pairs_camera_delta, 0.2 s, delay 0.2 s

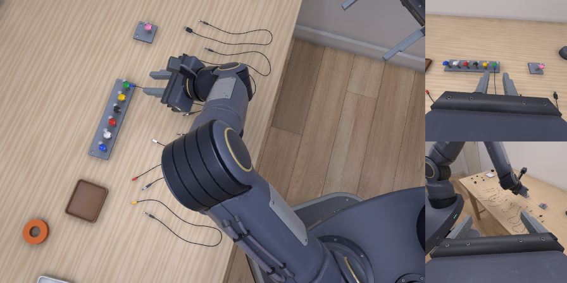R 287 -208 772, -74 59 32, -59 -80 11, 110. L -134 -130 936, -77 -10 63, 33 -91 26, 30. Camera 966, 0 -25 -97

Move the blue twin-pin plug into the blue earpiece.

R: rotation rx=+0.0 ry=+0.0 rz=+0.0 | L: position x=-4 y=+5 z=+10 rotation rx=+1.0 ry=-0.4 rz=-2.4
